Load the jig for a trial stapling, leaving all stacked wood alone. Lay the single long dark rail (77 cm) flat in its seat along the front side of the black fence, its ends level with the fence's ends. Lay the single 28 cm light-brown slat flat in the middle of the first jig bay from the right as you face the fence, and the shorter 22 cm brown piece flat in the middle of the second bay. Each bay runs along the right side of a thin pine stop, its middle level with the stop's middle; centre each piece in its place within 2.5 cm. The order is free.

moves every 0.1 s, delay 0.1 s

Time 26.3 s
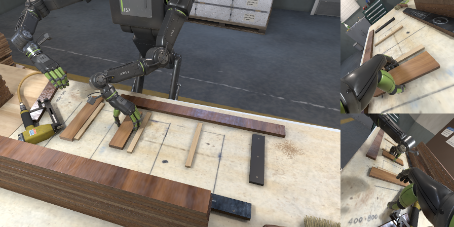C543 R376664478516598492582482445078t515500624i521593625m504593625r488593621l472595607e335612566 L450689437502599484404506527061t515489624i521413626m504413625r488412622l472418610e485644499

L500499502498500491500t501504500i500502500l500499500e489490496
L503498501498500490500t501504500l500497500
L509499499498500493500l500498500e501495495
L513500498t501503500l500499500e509499494
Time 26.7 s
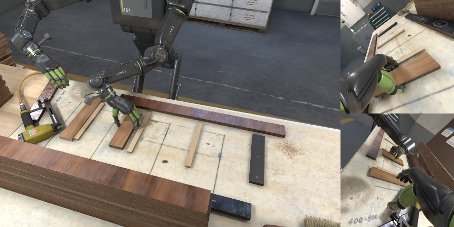C543 R376664478516598492582482445078t515500624i521593625m504593625r488593621l472595607e335613566 L450688437511598482405515527062t515492624i521414626m504414625r488413622l472416610e483642498

L516501497t501500500e512501494
L513501498t501497500
L508501500t500496500
Lt500496501m500494501
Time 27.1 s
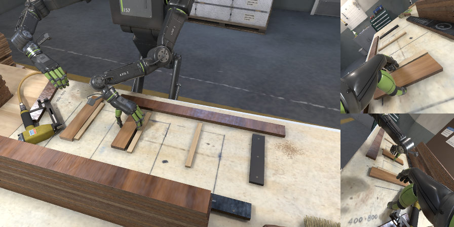C543 R376664478516598492582482445078t515500624i521593625m504593625r488593621l472595607e335613566 L454688435513597481405518527064t516496624i521415626m504420624r488414622l472415610e487642496

Lt500496501m500492501
Lm500491501
Lt500495500
Lm500501500
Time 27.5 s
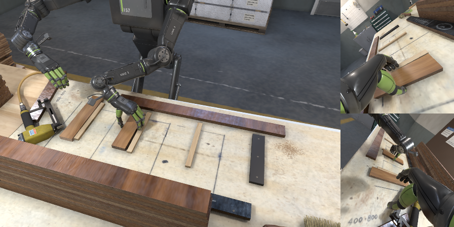C543 R376664478516598492582482445078t515500624i521593625m504593625r488593621l472595607e335613566 L455688435513597481405518527065t516495625i521415626m504414625r488414622l472415610e488642496

R502499500 Lt499494500
L503501501
R502499500 Lm500502500
hold
L503501501m500502500
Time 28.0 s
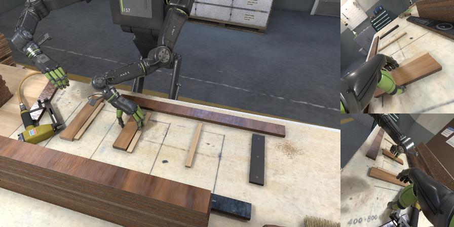C543 R376664478516598492582482445078t515500624i521593625m504593625r488593621l472595607e335613566 L455688435513597481405518527063t516492625i521415626m504413625r488414622l472415610e488642496

L503500501t499496499
L501494501m500502500
L496488501500501500500e491502507
L497485502t500498500e483509518
